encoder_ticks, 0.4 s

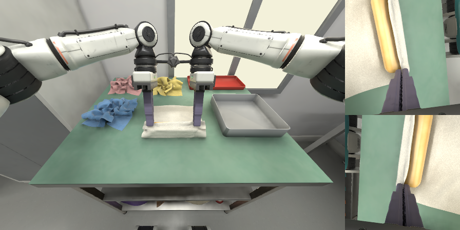R joints 104 17 -97 70 124 -107 -33, 435 -86 60, -41 0 -91, 91 -1 -41, 2. L joints 103 16 -94 69 122 -108 -34, 437 80 59, -41 0 -91, -91 2 41, 2. Torso joints 202. Base. Head 0 43. Camera 153 0 356, 73 0 -68, 0 -100 0
3235,2241,948,2846,3453,836,1668,2,3216,2229,977,2831,3435,822,1659,2,202,0,0,2048,2048,2536

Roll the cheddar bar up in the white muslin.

3236,2236,948,2834,3451,831,1662,14,3222,2225,968,2821,3438,823,1650,14,202,0,0,2048,2048,2536
